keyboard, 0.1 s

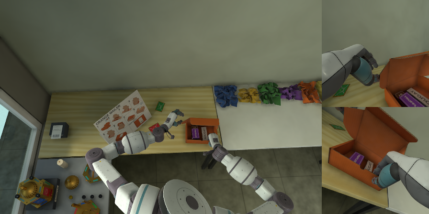R 360 1712 614, 0 98 20, 3 -20 98, 0, tips 21 50 152, 29 67 154, 6 67 155. L 133 1594 758, 63 69 35, -12 53 -84, 27, tips 21 -36 152, 30 -82 154, 5 -84 154. Base. Camera 2578, -1 88 47, 100 1 0

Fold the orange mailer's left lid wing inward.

L> d4 f1 s6 e1 j1 z17 index 0 1 0 middle 0 2 0
